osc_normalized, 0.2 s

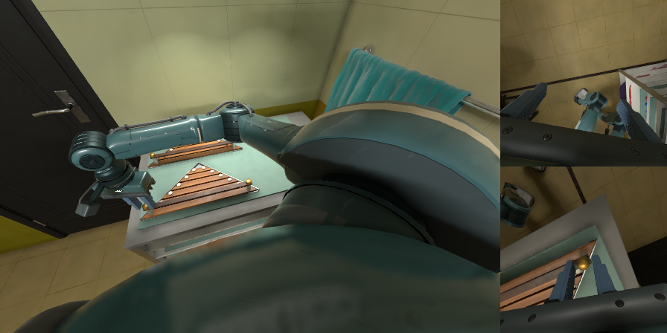R 463 -54 74, 0 0 -100, 74 67 0, 27. L 302 435 237, 1 0 -100, 52 -85 0, 110. Base. Head -51 48. Camera 79 -61 504, 42 -52 -75, -78 -63 0

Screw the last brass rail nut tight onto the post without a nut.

[0.000, 0.000, 0.072, 0.000, 0.000, 0.000, 0.50, 0.000, 0.000, 0.000, 0.000, 0.000, 0.000, -1.00, 0.000, 0.000, 0.000, 0.000, 0.000]
